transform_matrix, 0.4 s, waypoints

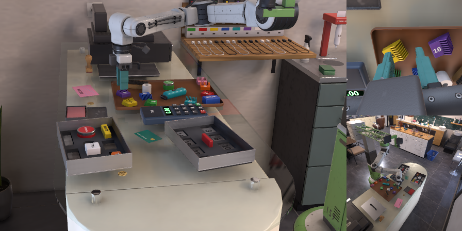R 807 -227 1079, 0 0 -100, 16 -99 0, 38. Base. Camera 951 1457 1660, -18 -90 -38, -98 19 3
matrix: 0.986 0.165 0.004 0.807 0.165 -0.986 0.002 -0.227 0.004 -0.001 -1.000 1.079; gripper: 0.038
base: 0.000 0.000 0.000

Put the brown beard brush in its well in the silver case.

matrix: 0.943 -0.333 0.000 0.736 -0.333 -0.943 -0.004 -0.375 0.002 0.004 -1.000 1.074
